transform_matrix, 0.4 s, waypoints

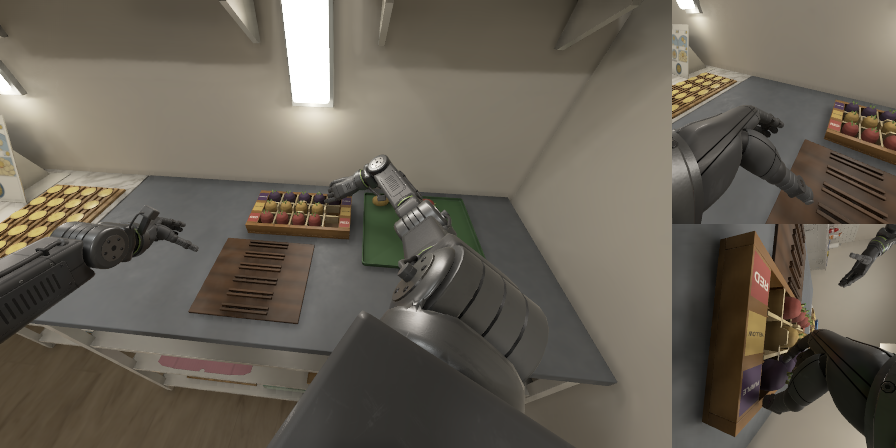R 504 -616 916, 64 -23 -73, 36 93 2, 34, tips 12 7 104, 12 71 105, 6 36 61, -9 34 53, -19 34 47. L 615 -185 1032, -19 -58 -80, -97 22 7, 81, tips 13 10 103, 18 -89 104, 3 -90 105, -11 -90 102, -24 -88 86. Base. Head -54 45. Camera 102 -69 1471, 41 -57 -71, -81 -59 0
right matrix: -0.682 0.361 0.636 0.504 0.275 0.932 -0.235 -0.616 -0.678 0.015 -0.735 0.916; gripper: 0.034; thumb: 0.012 0.007 0.104; index: 0.012 0.071 0.105; middle: 0.006 0.036 0.061; ring: -0.009 0.034 0.053; little: -0.019 0.034 0.047
left matrix: -0.139 -0.973 -0.185 0.615 -0.786 0.222 -0.577 -0.185 0.603 0.066 -0.795 1.032; gripper: 0.081; thumb: 0.013 0.010 0.103; index: 0.018 -0.089 0.104; middle: 0.003 -0.090 0.105; ring: -0.011 -0.090 0.102; little: -0.024 -0.088 0.086
base: 0.000 0.000 0.000
head: -0.944 0.785

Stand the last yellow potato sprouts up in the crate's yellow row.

right matrix: -0.653 0.451 0.609 0.495 0.400 0.888 -0.228 -0.624 -0.643 0.094 -0.760 0.954; thumb: 0.012 0.006 0.104; ring: -0.009 0.034 0.055; little: -0.018 0.034 0.048
